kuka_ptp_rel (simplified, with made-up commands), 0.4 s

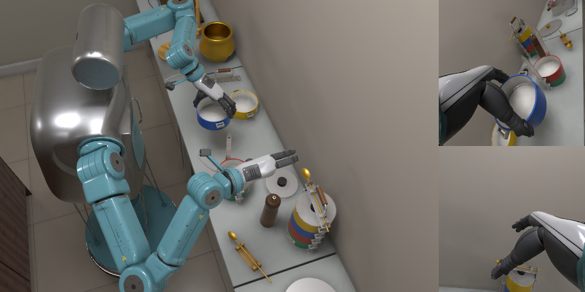R joints 34 64 4 130 60 -57 57, 515 -283 378, 52 52 -67, 84 -17 52, 96, tips 15 -12 123, 21 106 124, 4 106 125. L joints 95 32 -77 134 57 -85 69, 407 27 228, 6 -4 -100, -85 52 -7, 96, tips 16 17 120, 21 -111 121, 4 -110 124. Torso joints 276. Base. Camera 289 -793 1247, 9 55 -83, 99 -15 1

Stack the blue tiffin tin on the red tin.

R: PTP_REL {A1 -0.15, A2 -0.02, A3 0.08, A4 0.02, A5 -0.03, A6 0.04, A7 -0.02}
L: PTP_REL {A1 7.20, A2 -9.62, A3 4.00, A4 -11.42, A5 7.57, A6 -2.52, A7 -2.67}
